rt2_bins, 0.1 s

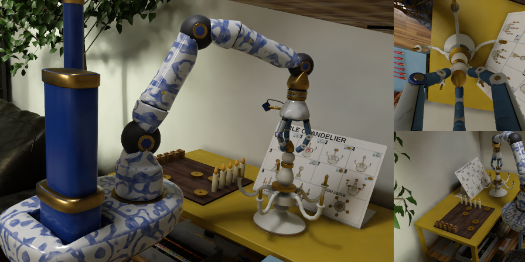R 426 -285 270, 0 -1 -100, 96 -29 0, 37, tips 0 -27 146, 23 13 146, -23 13 146. Base. Camera -631 -772 582, 75 62 -25, 65 -76 7

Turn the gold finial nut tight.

0 128 128 128 129 128 171 188 128 128 128 128 128 128 128 128 128 128 128 128
